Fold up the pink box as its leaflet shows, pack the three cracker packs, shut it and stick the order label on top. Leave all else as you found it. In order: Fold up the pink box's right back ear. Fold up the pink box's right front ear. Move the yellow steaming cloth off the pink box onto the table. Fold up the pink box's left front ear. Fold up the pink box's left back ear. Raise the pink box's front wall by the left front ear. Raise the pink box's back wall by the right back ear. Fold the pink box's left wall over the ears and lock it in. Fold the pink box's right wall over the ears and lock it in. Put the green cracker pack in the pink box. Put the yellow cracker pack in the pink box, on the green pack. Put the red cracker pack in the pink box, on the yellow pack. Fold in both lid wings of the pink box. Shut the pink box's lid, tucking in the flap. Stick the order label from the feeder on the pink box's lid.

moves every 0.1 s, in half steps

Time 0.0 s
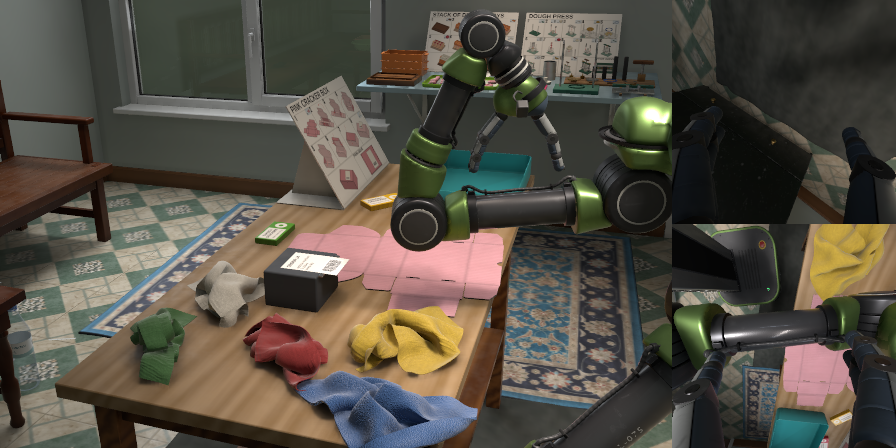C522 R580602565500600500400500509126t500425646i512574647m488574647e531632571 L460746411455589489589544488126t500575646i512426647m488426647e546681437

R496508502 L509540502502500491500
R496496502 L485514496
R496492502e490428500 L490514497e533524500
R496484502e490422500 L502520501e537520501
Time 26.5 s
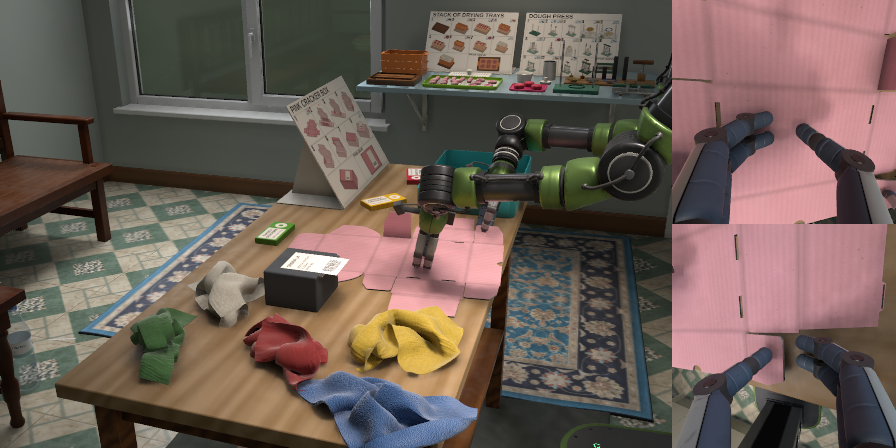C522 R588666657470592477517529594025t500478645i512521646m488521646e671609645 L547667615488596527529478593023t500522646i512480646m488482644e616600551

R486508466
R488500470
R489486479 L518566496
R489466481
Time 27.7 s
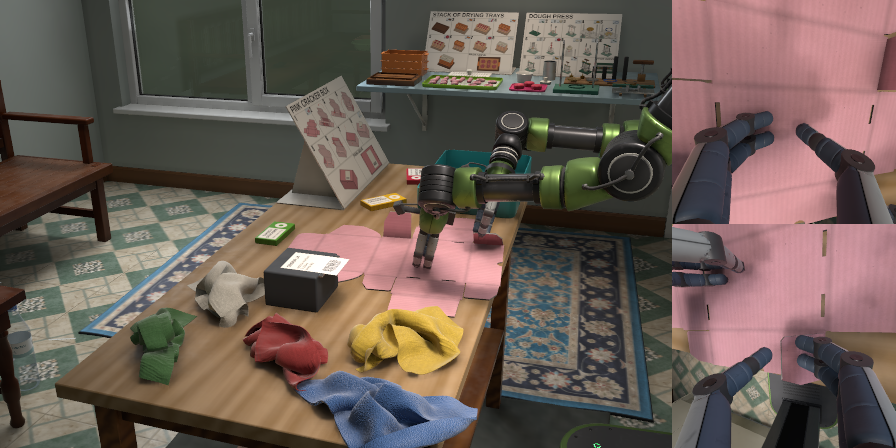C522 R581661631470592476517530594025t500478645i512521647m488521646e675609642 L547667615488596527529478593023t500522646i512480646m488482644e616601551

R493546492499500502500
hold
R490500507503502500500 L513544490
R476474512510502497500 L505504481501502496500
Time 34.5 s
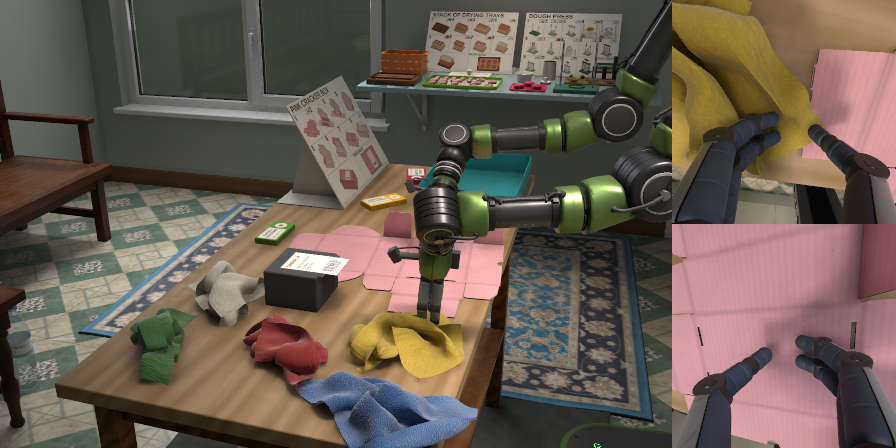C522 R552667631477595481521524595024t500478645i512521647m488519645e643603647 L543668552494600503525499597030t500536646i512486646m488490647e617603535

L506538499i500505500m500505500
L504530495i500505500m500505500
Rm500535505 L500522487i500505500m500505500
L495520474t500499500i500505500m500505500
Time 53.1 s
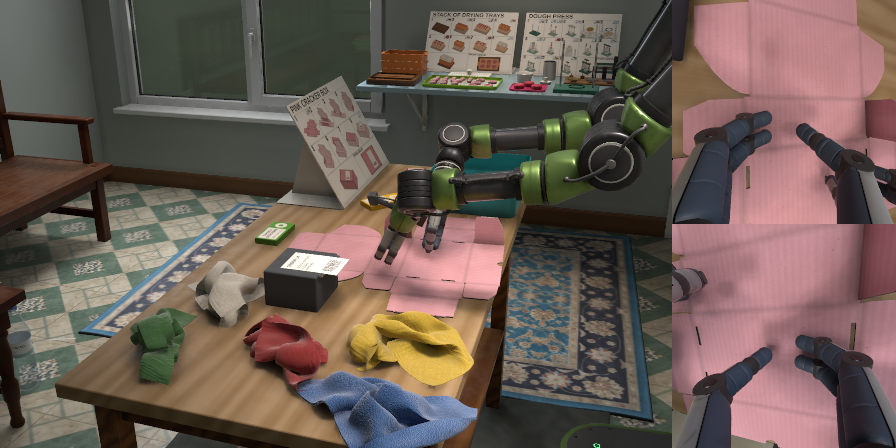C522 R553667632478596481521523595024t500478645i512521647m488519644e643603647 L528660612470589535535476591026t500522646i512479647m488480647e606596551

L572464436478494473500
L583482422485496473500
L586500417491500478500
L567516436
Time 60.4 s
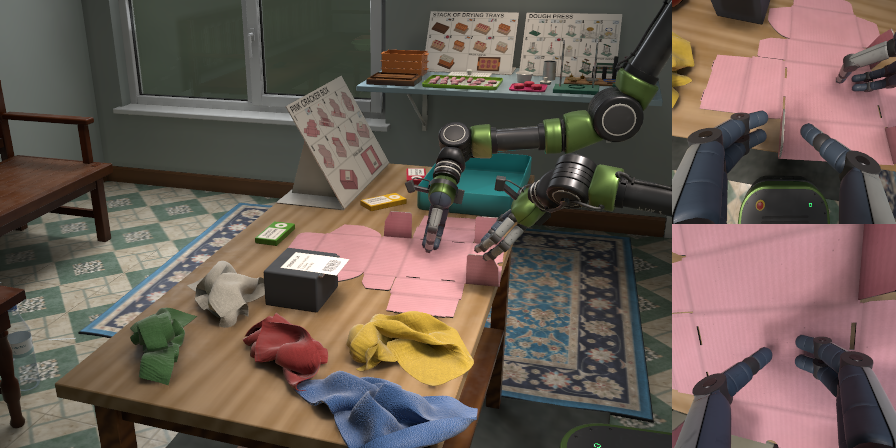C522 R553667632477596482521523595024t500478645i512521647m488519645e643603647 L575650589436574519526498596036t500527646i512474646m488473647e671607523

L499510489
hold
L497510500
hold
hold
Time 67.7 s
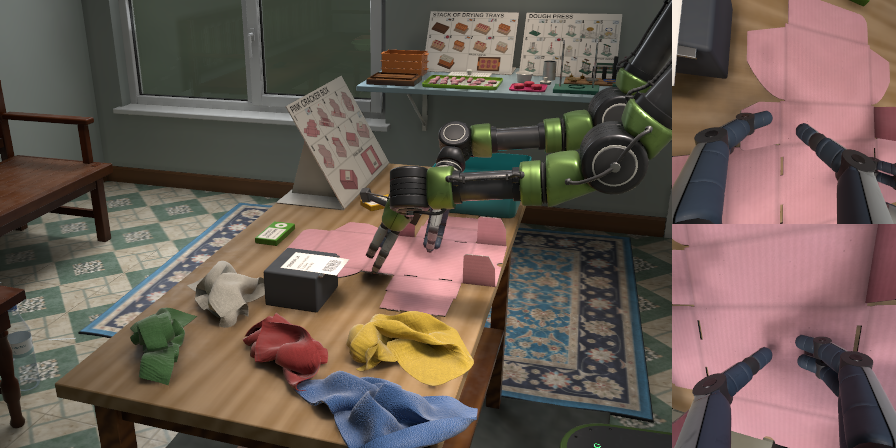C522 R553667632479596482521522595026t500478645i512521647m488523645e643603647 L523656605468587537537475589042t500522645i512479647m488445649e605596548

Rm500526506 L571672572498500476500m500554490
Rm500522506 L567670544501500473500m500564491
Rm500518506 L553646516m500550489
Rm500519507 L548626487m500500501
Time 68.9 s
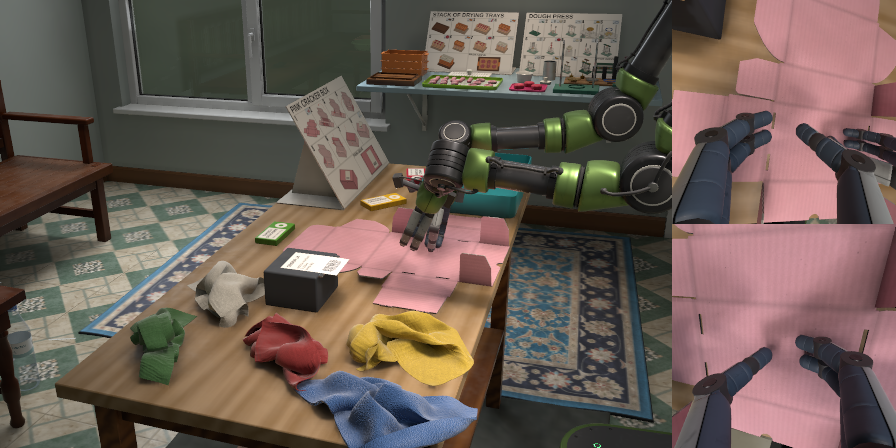C522 R554667633480597483522521595027t500478645i512521647m488524645e643603647 L542651604467591526532484594025t500522645i512479647m488479646e626605544

Rm500509508 L634490444494490544500
Rm500508508 L635494445495490549500
Rm500507507 L626498448495490549500
Rm500506507 L608512452497492543500
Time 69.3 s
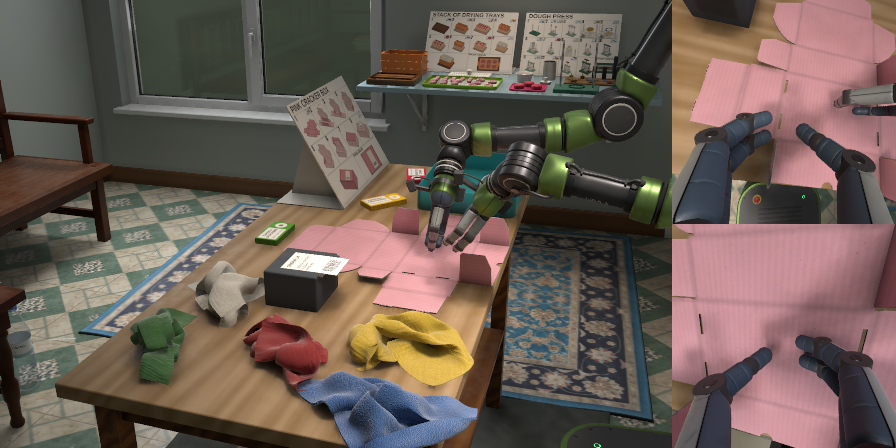C522 R554666633480597483522521595026t500478645i512521647m488523646e642603647 L563649595445581521529494596025t500522645i512479647m488479646e656609532

L584520459496494535500
Rm500505507 L555524471499496524500
L533522483498498516500
Rm500504507
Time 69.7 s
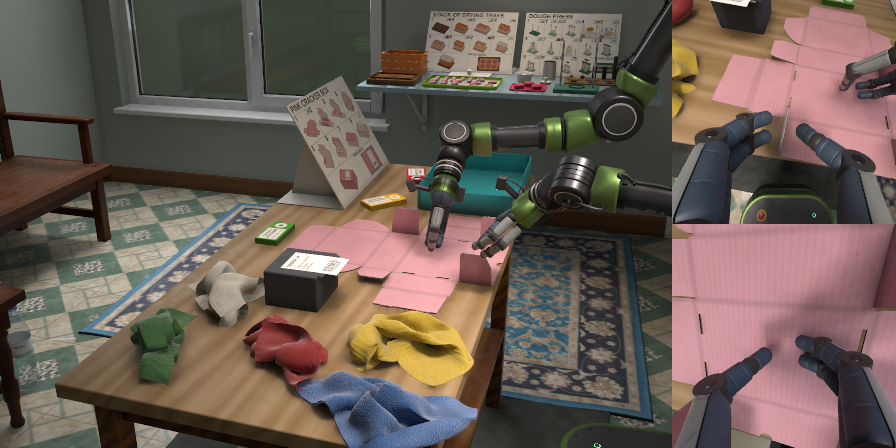C522 R554666633480597483522521595026t500478645i512521647m488523646e642603647 L574650590433571519527499596025t500522645i512479647m488479646e672606522

hold
hold
Rm500504507 L496514502
R501558488
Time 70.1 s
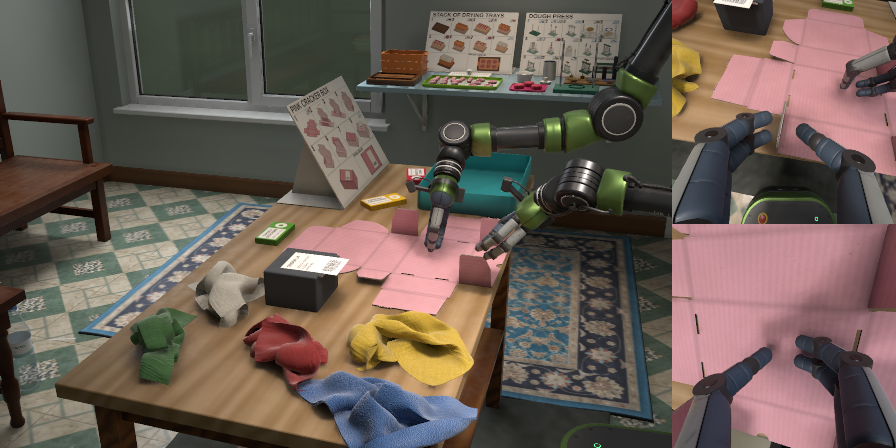C522 R554667633480597483521521595023t500478645i512521647m488516646e642603647 L575650589431570519527500596025t500522645i512479647m488479646e673606521

Rm500511507
Rm500515507
Ri500501500m500517507 L486506505501502496500
Rm500519507 L458494508503508490500
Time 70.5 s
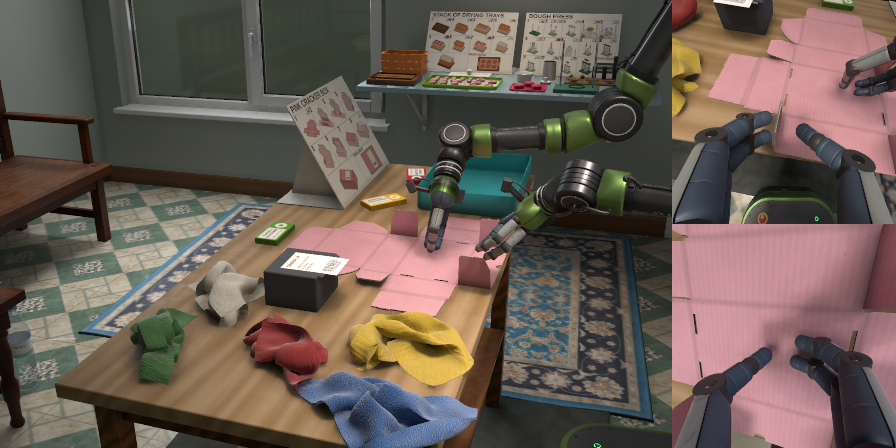C522 R554667633479596482521522595021t500478645i512520647m488513645e643603647 L575650589431570519527500596025t500522645i512479647m488479646e673606521

Rm500520507 L425484513508516483500
Rm500522507 L392488516511526476500
Rm500523507 L370498518513532470500
R505556494497500498500m500524507 L357508519513534470500
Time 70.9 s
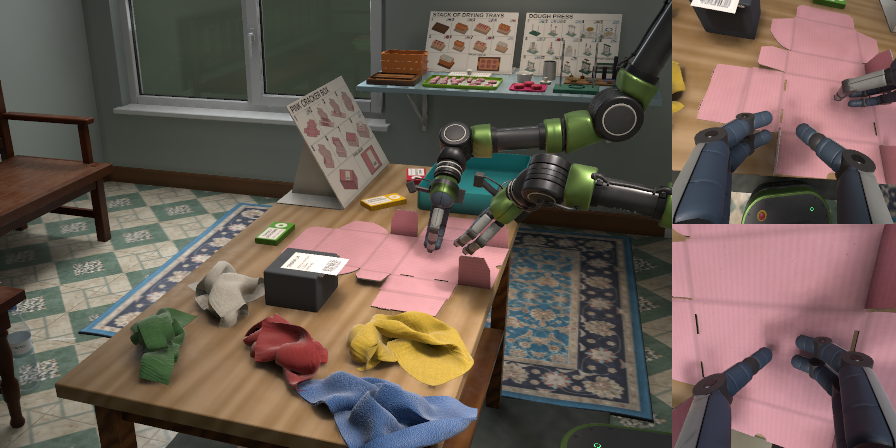C522 R554667632478596482521523595022t500478645i512521647m488515645e643603647 L563648591442576529536492593025t500522645i512479647m488479647e660609531

Rm500525507 L351518517515532471500
Rm500526507 L352542512512526474500
Rm500528507 L356564510510518477500
Rm500529507 L366586508505512481500
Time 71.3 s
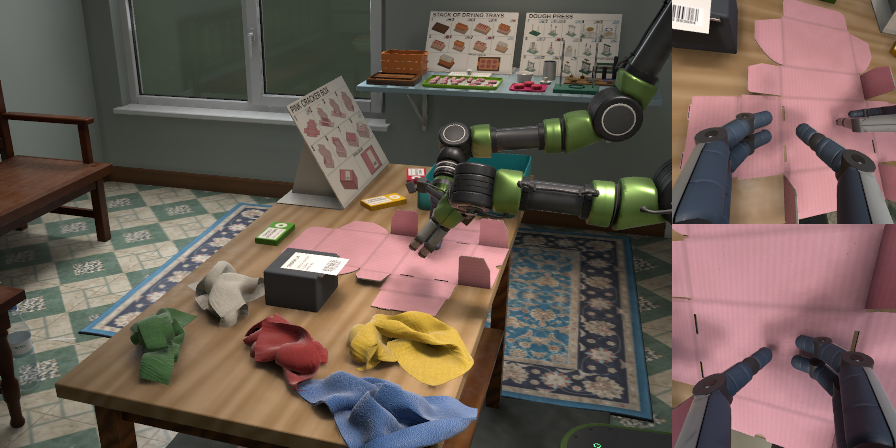C522 R554667632479596482521523595022t500478645i512521646m488515645e643603647 L541650594457580542548480585025t500522645i512479647m488479647e631607539

Rm500530506 L381618504503506480500
Rm500531506 L409658501501504476500
Rm500532506 L451690495500502470500
Rm500532507 L498696493497502468500
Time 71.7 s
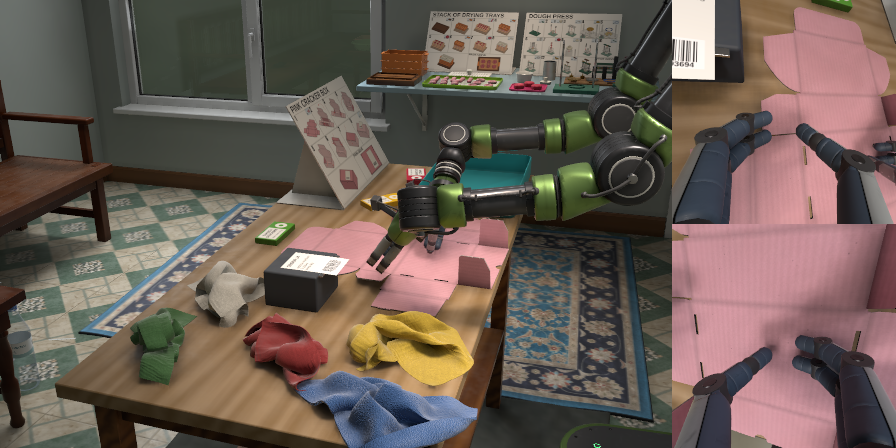C522 R553667632479596482521523595023t500478645i512521646m488516644e643603647 L522659595461580546550477583025t500522645i512479647m488479647e606597542

Rm500532507 L537686491496500466500
R505552496m500532507 L562670492
Rm500533507 L573656493
L576642500
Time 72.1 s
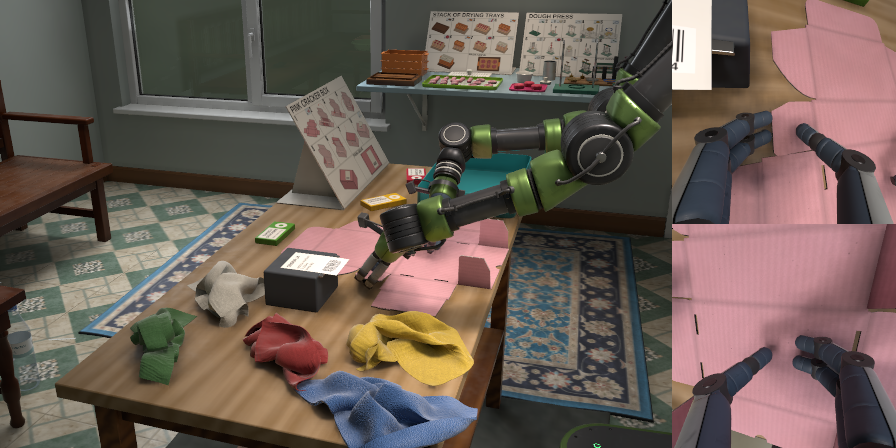C522 R553667632479596482521523595023t500478645i512521646m488516644e643603647 L518666595461579547550476583025t500522645i512479647m488480646e596591544

Ri500501501 L578636504
Ri500501502m500533507 L578634510
L575628510m500496503
Rm500533506 L571618509498502470500m500495504
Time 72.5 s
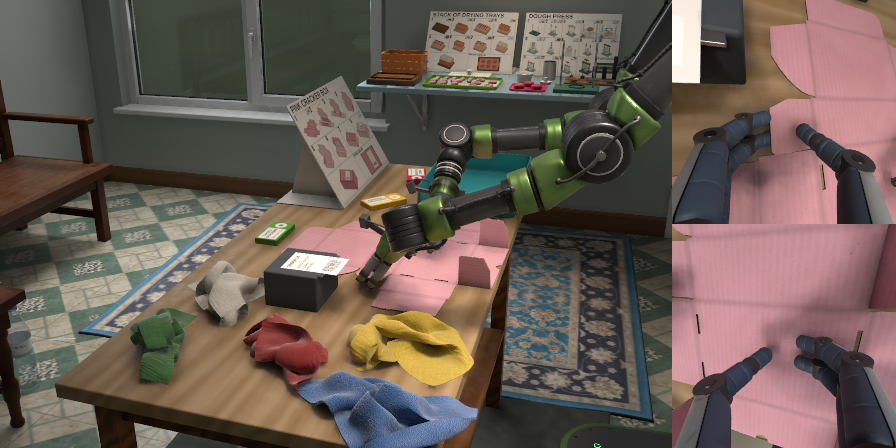C522 R553667631478596482521523595024t500478645i512521647m488518644e643603647 L519667596462580546550476583025t500522645i512477647m488482644e596591544

Ri500500501 L568608510500504470500m500495504
L564594512503506470500i500505499m500494504
L559582515506508469500m500495504
L554568521i500510498m500497503
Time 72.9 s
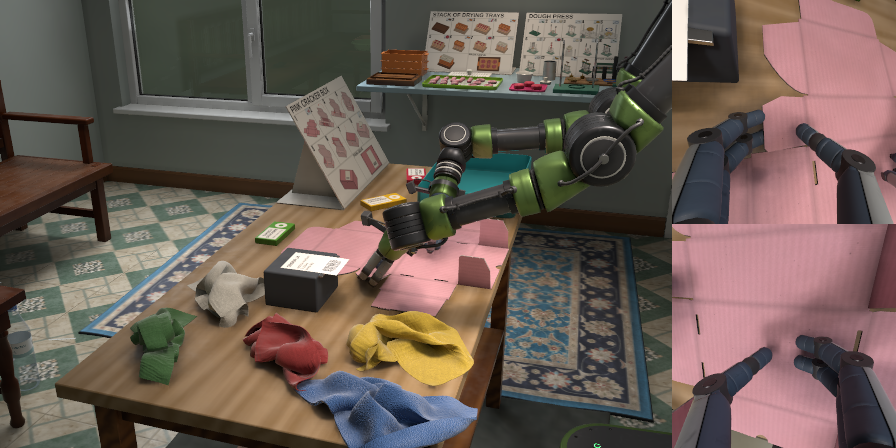C522 R553667632479596482521523595023t500478645i512521646m488517644e643603647 L520665597464580548551474582032t500522645i512470648m488476648e598592544

L550564523505506474500i500514497
L552574517i500517497m500502500
Li500520496m500504499
Li500522496m500505499
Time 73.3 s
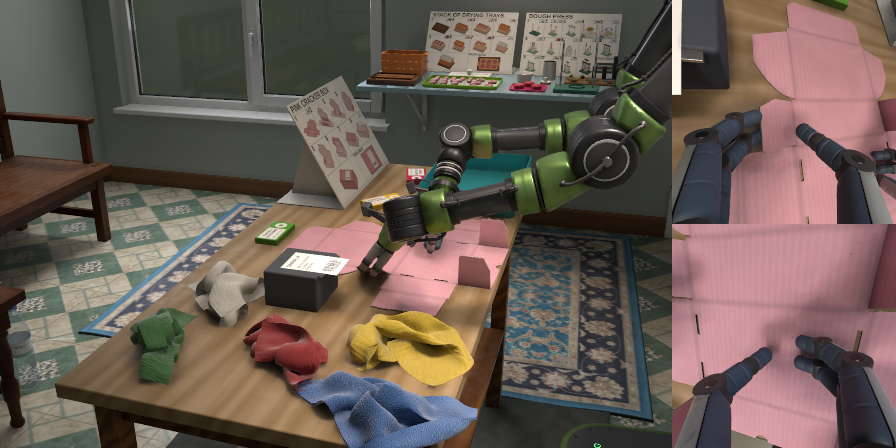C522 R553667632478596482521522595023t500478645i512521646m488518644e643603647 L521661600465579551552471580031t500522645i512471648m488475649e599593545

Li500520495m500504498
Li500511497
Li500505499
Ri500502502m500535507 Li500501500
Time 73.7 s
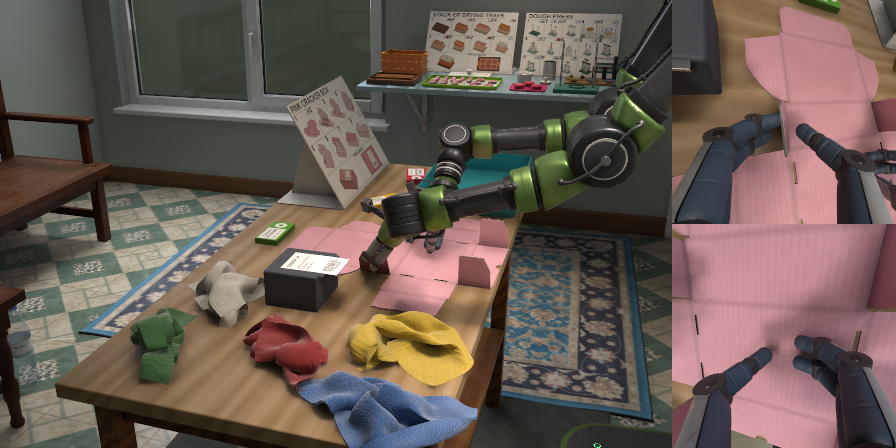C522 R553667632478596482522523595022t500478645i512520646m488516643e643603647 L521660602465578552553471579021t500522645i512489644m488479647e599593545

Ri500503502 Li500498501
L543604493i500496501
L542600492i500495501
Li500495501
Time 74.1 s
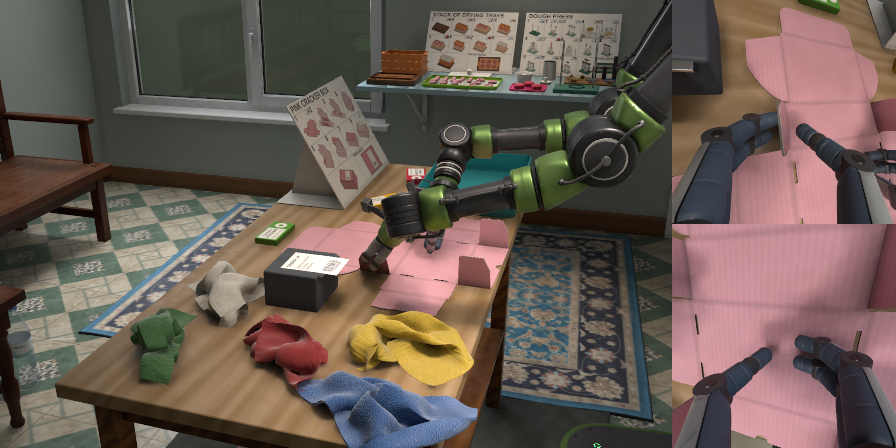C522 R553667632478596482522523595023t500478645i512520646m488517644e643603647 L521659601465578552553471579022t500522645i512485645m488479647e599593545

Ri500503502m500535506 L542600492i500495501
Rm500536506 Li500496501
Ri500504502 Li500497501
Li500498501
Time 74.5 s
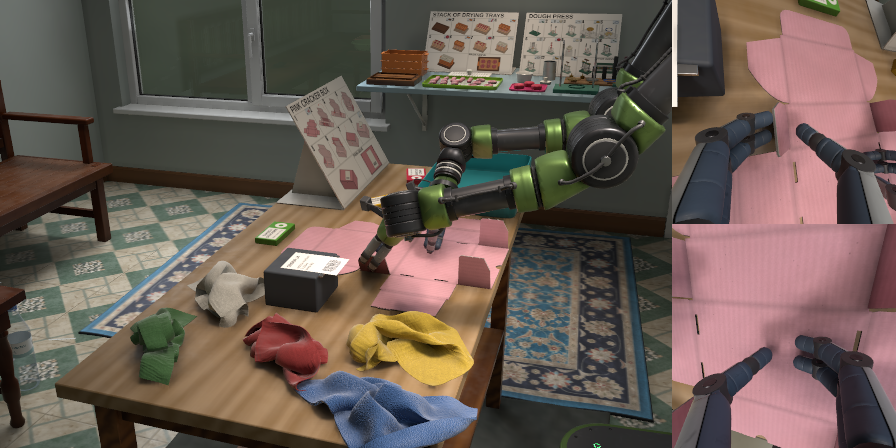C522 R553667632478596482521523595023t500478645i512520646m488517644e643603647 L520659601465578552553471579025t500522645i512479647m488479647e599593545

hold
Li500499500
Lt500502500i500498500m500498500
L546596513489498469500t500505500i500494499m500495500
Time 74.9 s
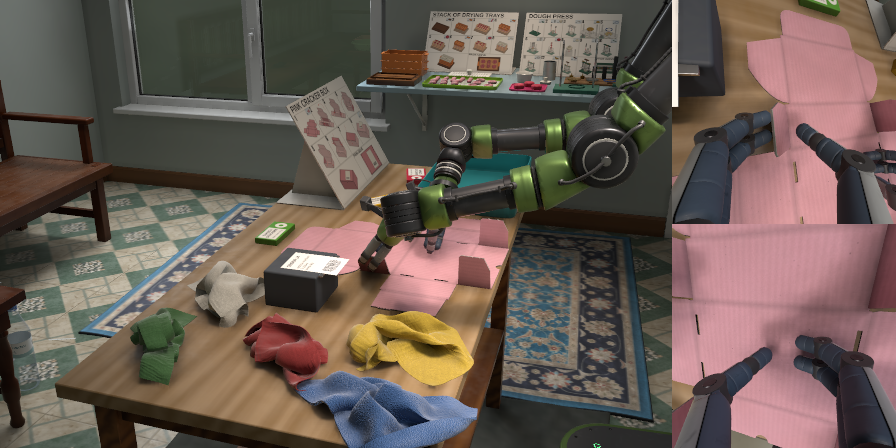C522 R553667632478596482521523595023t500478645i512521646m488517644e643603647 L520659601465578552553471579027t500522645i512477647m488479647e599593545

L549584535481498465500i500494499m500495500
L558578565478498463500
L569582588482498468500
L580620587485498471500
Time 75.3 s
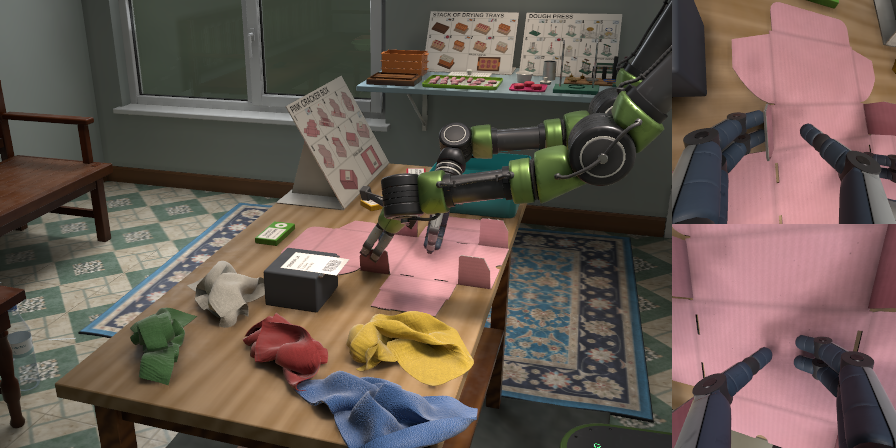C522 R553667632478596482521523595023t500478645i512521646m488518644e643603647 L522657607468582547551473582037t500527645i512471646m488474647e600593549

L589670568488500470500i500502500
L583686536489500471500i500503500
Ri500504502 L571674506
hold
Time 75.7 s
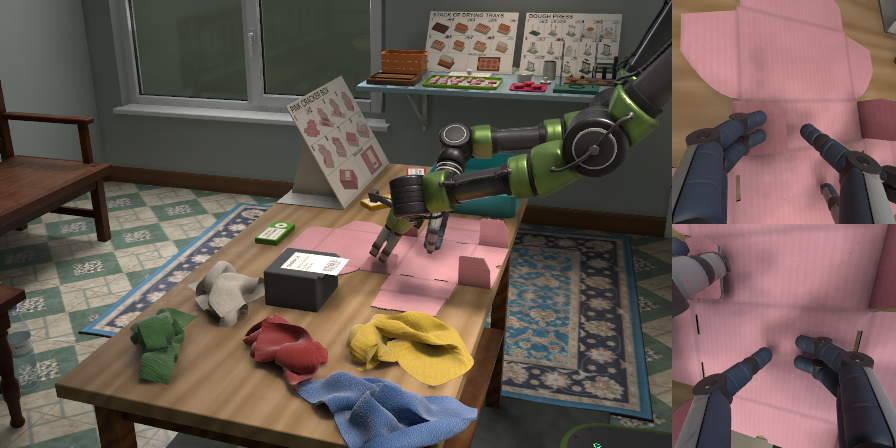C522 R553667632478596482521523595023t500478645i512521646m488517644e643603647 L527663620469583546550473583036t500527645i512473646m488473647e600591554

Ri500504503 L559634479
L545580474487498480500
L534520466485494491500
L539472449483490499500
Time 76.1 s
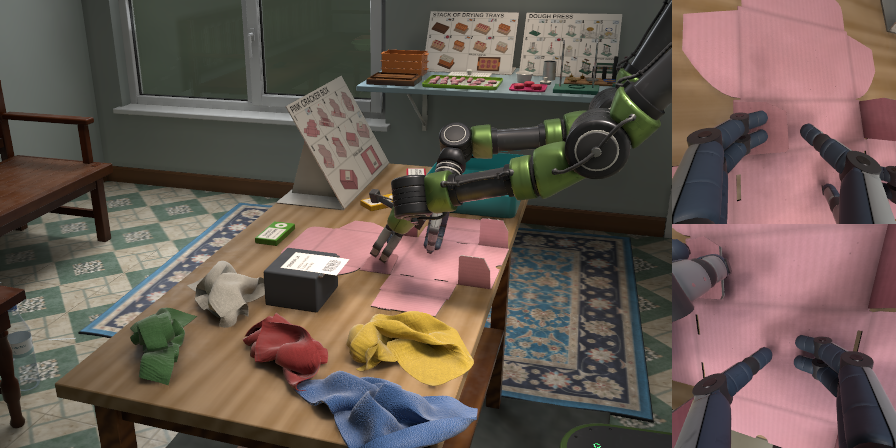C522 R553667632478596482522523595023t500478645i512521646m488517644e643603647 L527661619467584544549475583035t500527645i512474646m488475646e603593553

L556450434482488507500
L576452427486488515500
L593460425491488521500
L608470424493488525500
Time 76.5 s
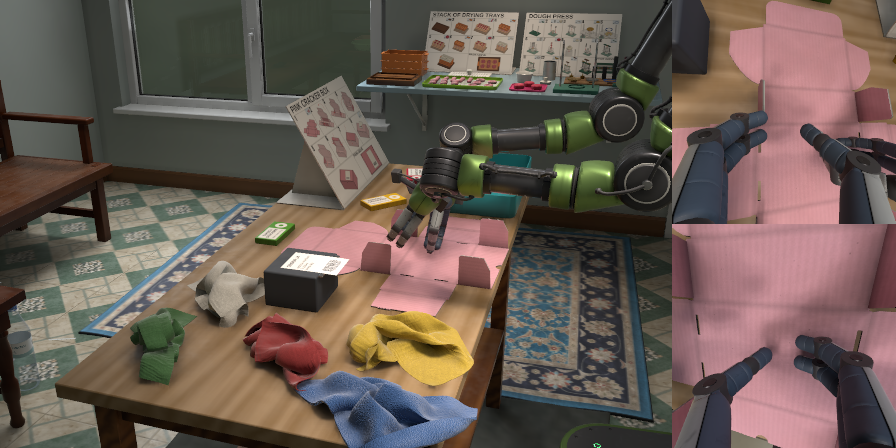C522 R553667632478596482522523595023t500478645i512521646m488518644e643603647 L537650608458583536546485588035t500527645i512474646m488474647e623604545

L620484426495490526500
L624492427494490528500
L623498428495490529500
Ri500505502m500534506 L613510435496490525500
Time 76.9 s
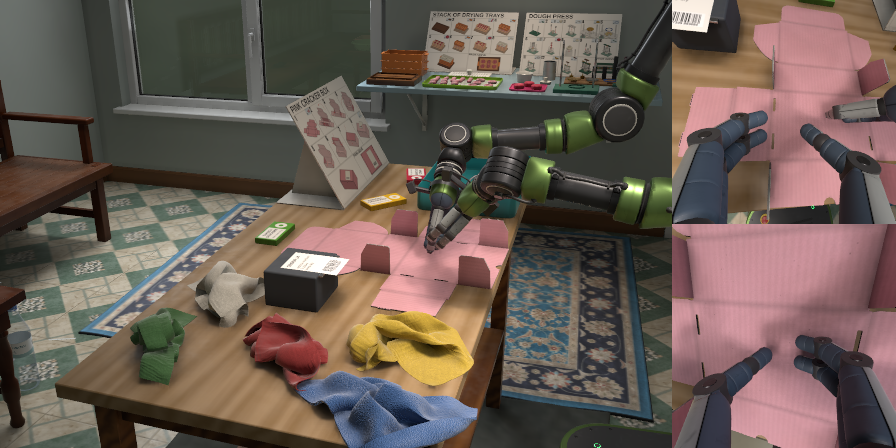C522 R553667632478596482521523595023t500478645i512521646m488518644e643603647 L556647596445577531542494590035t500527645i512474646m488474647e650609535

Ri500505502 L595524445496490522500
Ri500505503 L569528460498492516500
L544528473
L524522485498498506500
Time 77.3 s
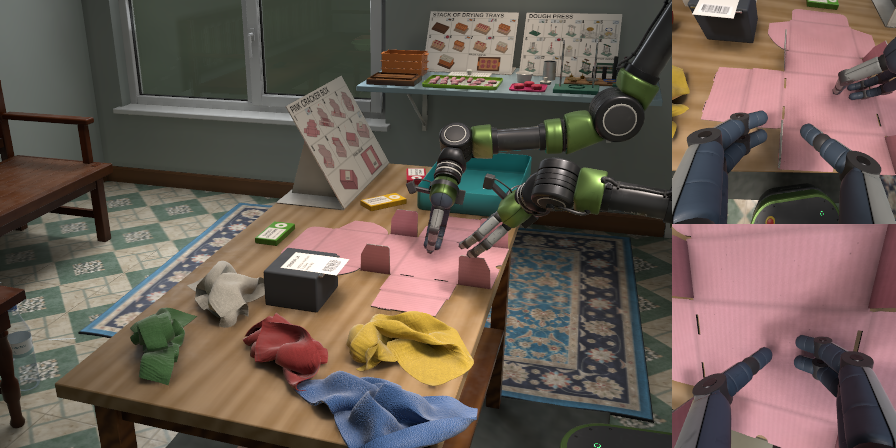C522 R553667632478596482521523595024t500478645i512521647m488518644e643603647 L569649589436571528539499592035t500527645i512474646m488474647e668608527

hold
hold
hold
hold
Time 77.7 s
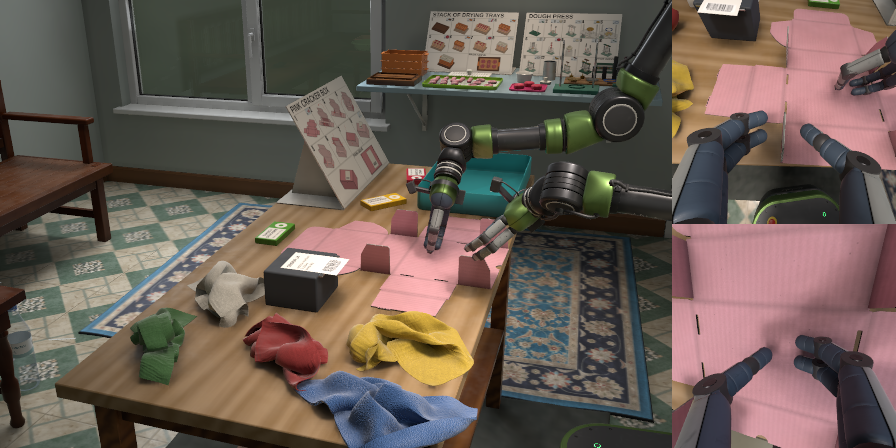C522 R553667632478596482522523595023t500478645i512521647m488518644e643603647 L570649587435571527538500592035t500527645i512474646m488474647e670607526

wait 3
L496516505
L498518506
L498518506
hold
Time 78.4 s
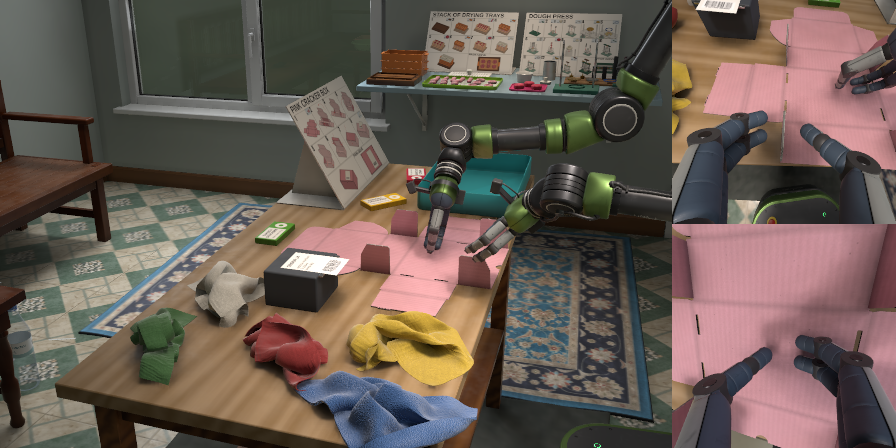C522 R553667632478596482522523595023t500478645i512521647m488518644e643603647 L570650588435571527538500592035t500527645i512474646m488474647e670607526

hold
Ri500506503
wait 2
Rm500533507 L498536506t500495500i500504500m500505500
R506554499 L499558504500498500500
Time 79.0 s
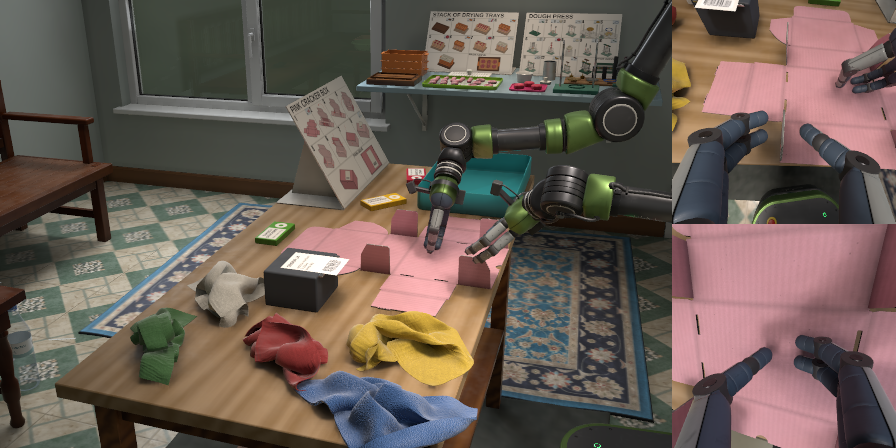C522 R553667632478596482521523595023t500478645i512521647m488518644e643603647 L571652588435571527538500592032t500525645i512476646m488476647e670607526

L499566504i500504500m500505500
L498558503t500495500i500504500m500505500
L498542503i500504500m500505500
Lt500496500i500504500m500505500
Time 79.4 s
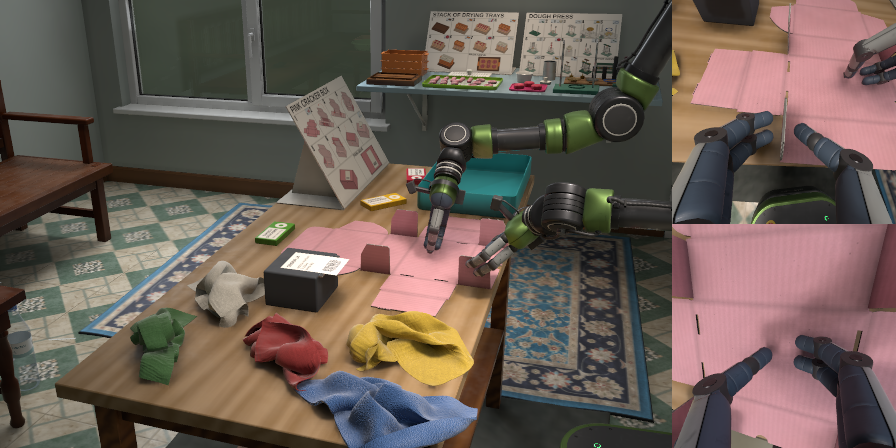C522 R553667632478596482521523595023t500478645i512521647m488517644e643603647 L571659588434571527538500593021t500519645i512480646m488482647e670607526

Lt500496500i500504500m500505500
Lt500496500i500504500m500505500
Rm500534506 Lt500496500i500504500m500505500
Lt500496500i500504500m500505500
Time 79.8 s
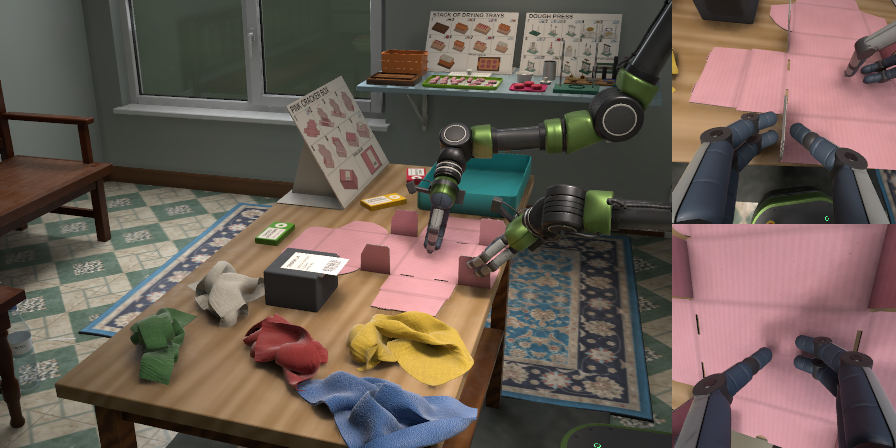C522 R553667632478596482521523595023t500478645i512521647m488517644e643603647 L571660588434571527538500593011t500515645i512485646m488488647e670607526

Lt500496500i500504500m500505500
Lt500496500i500504500m500506500
Lt500495500i500504500m500506499
Ri500507502 Lt500495500i500504500
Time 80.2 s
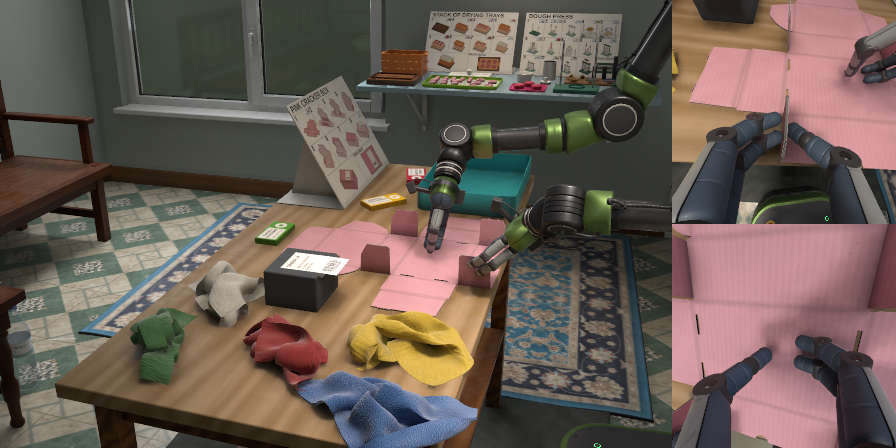C522 R553667632478596482521523595023t500478645i512521647m488517644e643603647 L571660588434571527538500593002t500510646i512489646m488492647e670607526

Lt500501500i500504500m500501499
Lt500501500i500504501
Li500504501
Lt500498500i500500499
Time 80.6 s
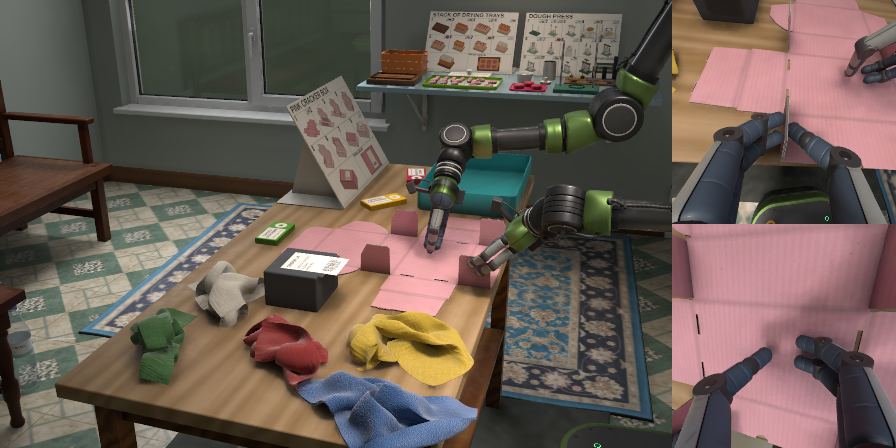C522 R553667632478596482521523595024t500478645i512521646m488518644e643603647 L571660588434571527538500593001t500511646i512493647m488492647e670607526

Lt500486494i500508495m500510496
Lt500475486i500517490m500519491
Lt500470480i500524487m500525486
hold
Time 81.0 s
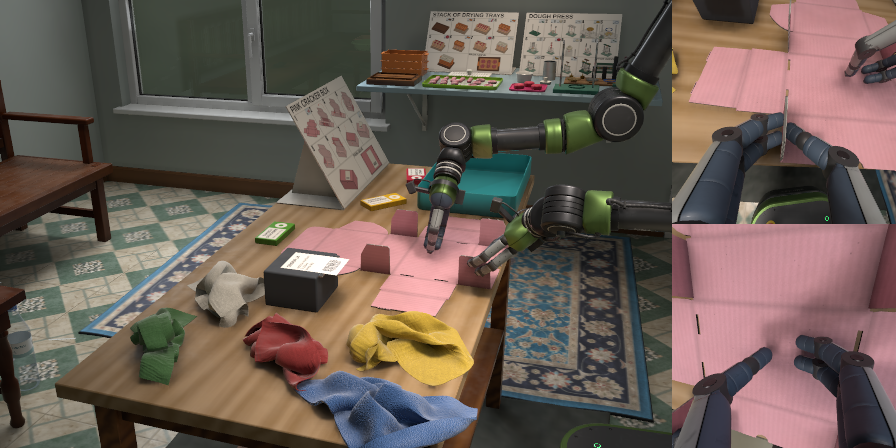C522 R553667632479596482521523595024t500478645i512521646m488518644e643603647 L571660588434571527537500593000t500507644i512493646m488494646e670607526

Ri500506503 Lm500525486
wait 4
L490504507496500489500
L484498511491502478500
L479494511487502467500
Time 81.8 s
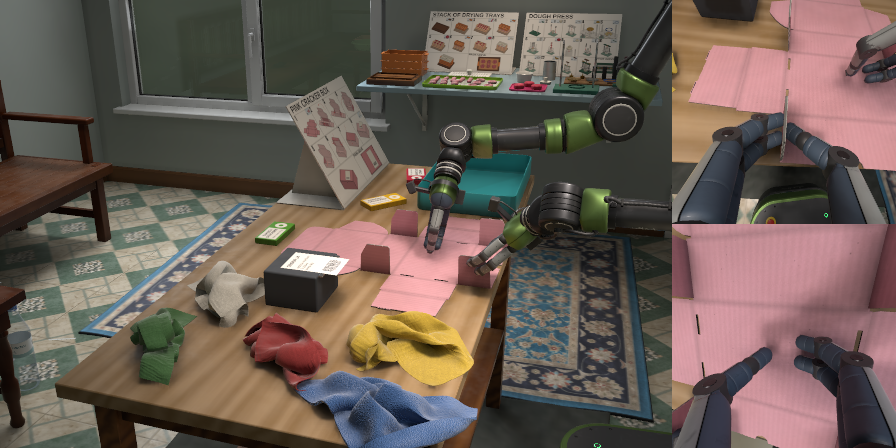C522 R553667632478596482521523595024t500478645i512521647m488518644e643603647 L570659588437573526538500593000t500507644i512493646m488493646e668608527

L476494512485500463500
L473494512483500459500
L470496512483500459500
L466496514483500457500
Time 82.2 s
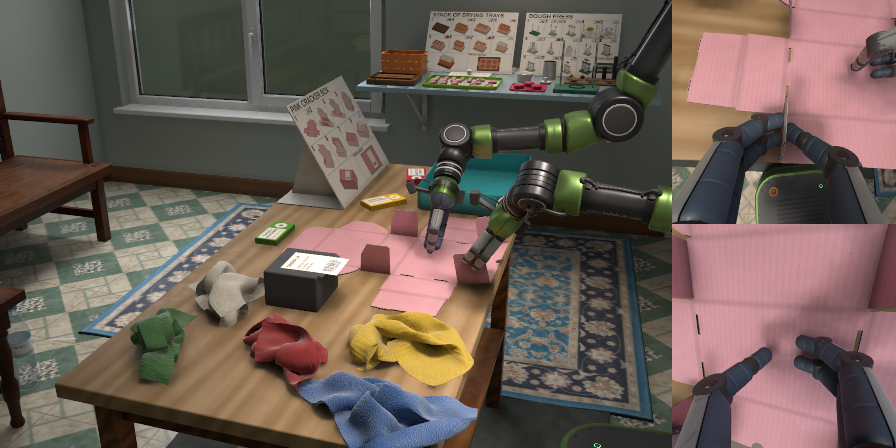C522 R553667632478596482521523595024t500478645i512521647m488518644e643603647 L568658589453586520538500593000t500507644i512493646m488494646e657609531

L465498516483500457500
L462500516482500458500
L462504516484500462500
L461514518484500462500
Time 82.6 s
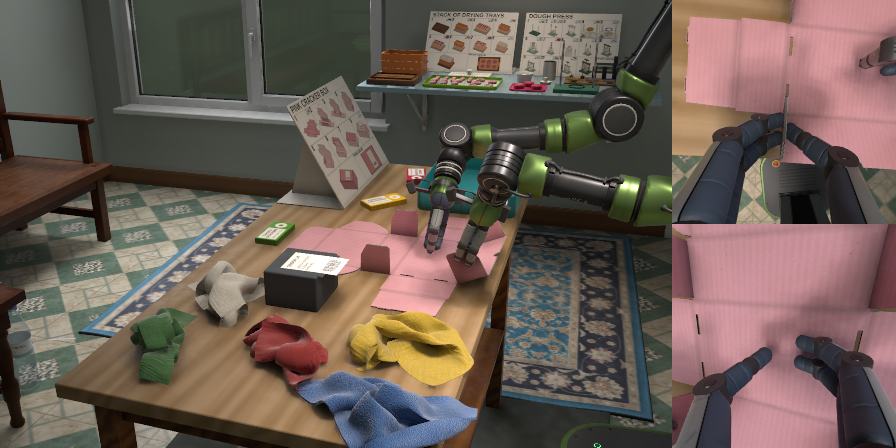C522 R553667632478596482521523595024t500478645i512521647m488518644e643603647 L564656591472595512538500593000t500507644i512493646m488494646e643609537

L461520518485500463500
L454526520489500471500
R507556500 L450534522492500481500
Rm500533506 L446548524t500473483m500525486
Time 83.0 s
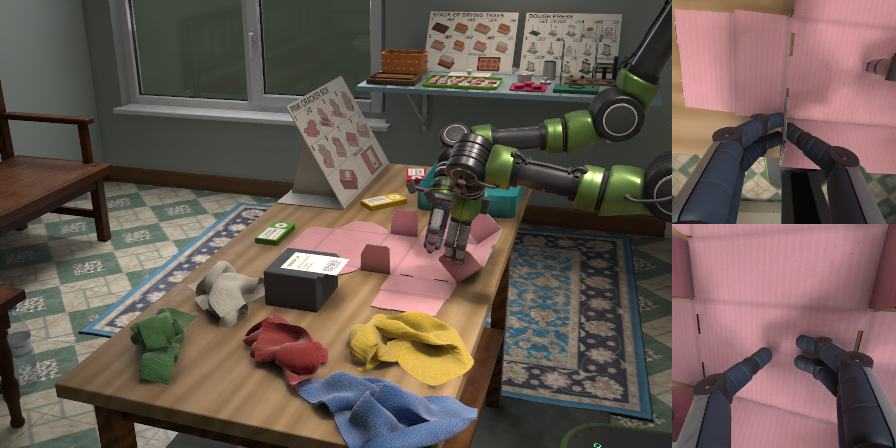C522 R553667631478596482521523595024t500478645i512521647m488518644e643603647 L560656592487599505538500593000t500507644i512493646m488494645e630606543

L445560523498500493500
L450574522
L461580518
L476574512
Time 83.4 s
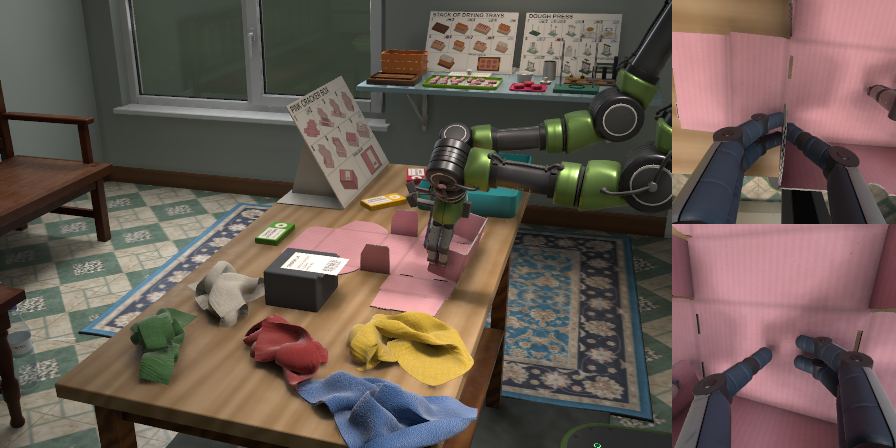C522 R553667632478596482521523595024t500478645i512521647m488518644e643603647 L552660596488599505538500592000t500507644i512493646m488494645e622604546

L490564507498498493500t500473482i500524486m500524488
hold
hold
hold
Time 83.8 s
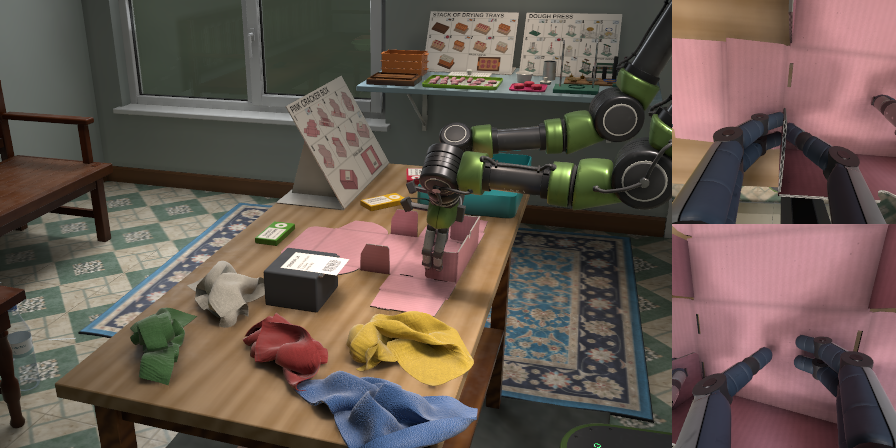C522 R553667632478596482521523595024t500478645i512521647m488518644e643603647 L550662596489599505538500593000t500507643i512493647m488493645e619603547

L503548500498500496500
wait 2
L504548501
Ri500507502 L504552501
L504556501
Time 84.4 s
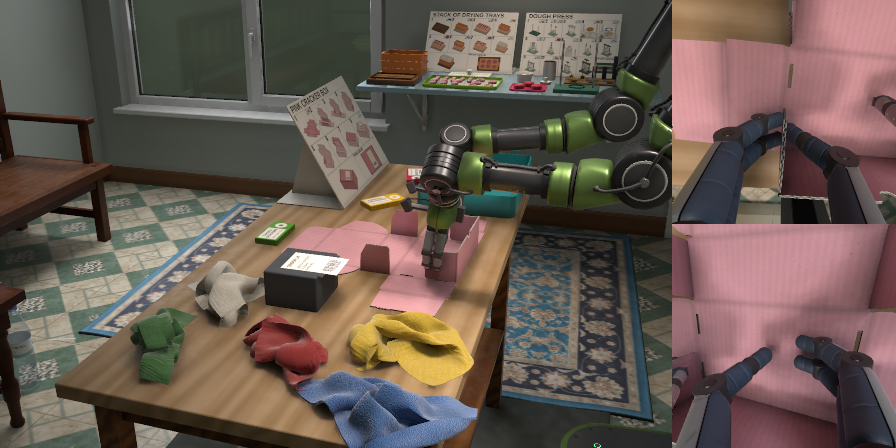C522 R553667632478596482521523595024t500478645i512521647m488518644e643603647 L550662596488599505538500593000t500506643i512493647m488493645e619603547

hold
L506556499
Li500525485
hold
Ri500506502
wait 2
R502502501t500494500i500512502m500538505 L508556499i500524486
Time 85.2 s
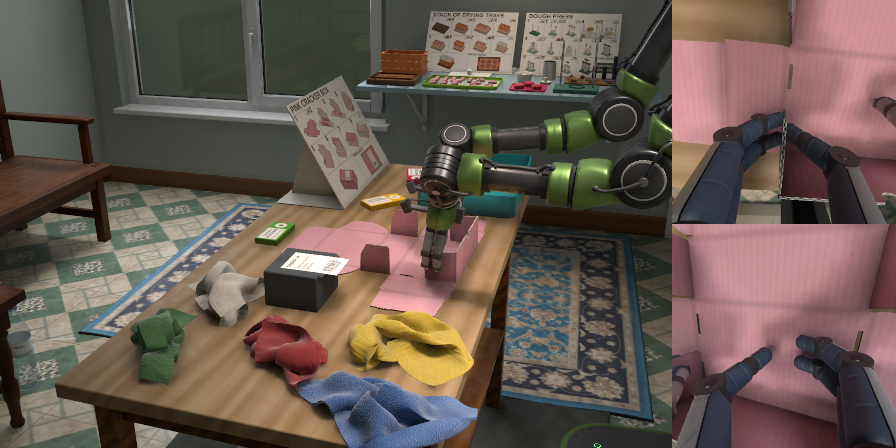C522 R553667632478596482521523595024t500478645i512521647m488518644e643603647 L550663596488599505538500593000t500506643i512493647m488493645e619602548

R496452505497500498500i500513502m500540505 L508560499498500493500
R487422520501504498500m500539503 L508562499
R480420540506508495500i500499499m500508499 L510562497
R470458568516514489500i500494498m500480498 L508558496
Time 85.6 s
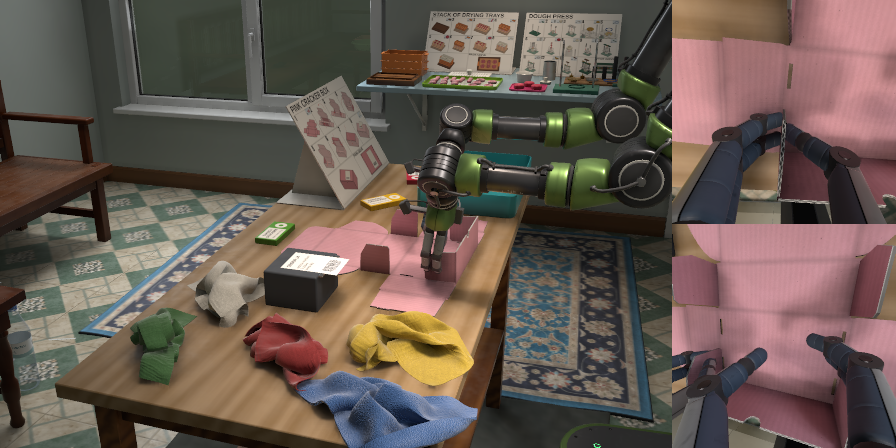C522 R552654634476596483522522595053t500473645i512533648m488554649e644603647 L550663597490599504538500593000t500505642i512492646m488493645e619602548

R458494594525518487500m500473498 L508554496
R450526611529522485500i500496499m500479498 L507552498
R455548611528522484500 L507550498
R466556590522518484500m500495499
